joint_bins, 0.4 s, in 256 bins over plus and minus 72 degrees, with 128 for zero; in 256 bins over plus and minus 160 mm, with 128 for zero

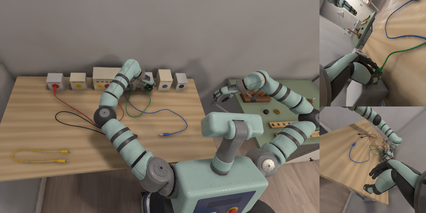R joints 143 90 -96 115 -66 71 134, 491 -160 963, 0 1 -100, 24 97 1, 26, tips 13 20 104, 18 59 105, 4 59 105. L joints 103 66 -66 72 152 -86 -47, 661 187 847, 15 -8 -99, 10 99 -6, 10, tips 17 -27 104, 23 -50 106, 4 -49 104. Torso joints 67. Base. Camera 10 372 1653, 53 -24 -81, -15 -97 19

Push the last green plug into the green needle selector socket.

128 128 128 128 128 128 128 83 128 128 128 128 128 128 128 128 128 127 124 133 122 130 118 125 0 128 126 126 128 130 126 128 128 128 127 128 128 128
